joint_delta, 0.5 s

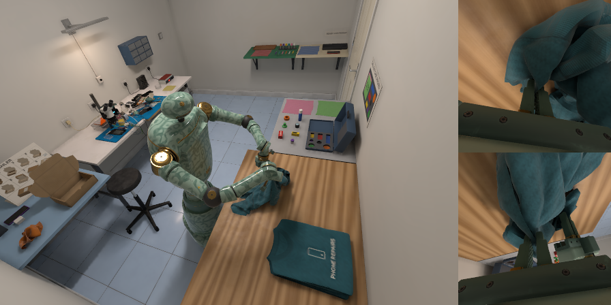R joints 79 17 -69 69 -116 88 113, 579 -1 950, -1 54 -84, -100 5 4, 8. L joints 66 30 -70 94 100 -98 137, 489 91 849, -1 -24 -97, 75 -64 16, 4. Torso joints 311. Base. Camera 742 -780 1884, -35 66 -67, 93 35 -14

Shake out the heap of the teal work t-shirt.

R503532521538492535496498 L541532505546569433366497 B500500500
